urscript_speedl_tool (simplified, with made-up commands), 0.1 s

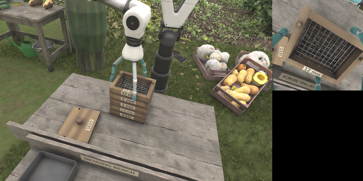R 18 491 596, -1 100 0, 95 1 -30, 174, tips 0 -89 201, 82 48 199, -82 49 200. Camera 1460, 6 66 75, 100 -10 0

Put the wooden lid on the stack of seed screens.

speedl(in_tool([0.000, 0.000, 0.000, 0.00, 0.00, 0.00]), a=5)
rq_move(0)
set_thumb([0.000, -0.015, -0.001])
set_index([0.000, 0.000, 0.000])
set_middle([0.000, 0.000, 0.000])
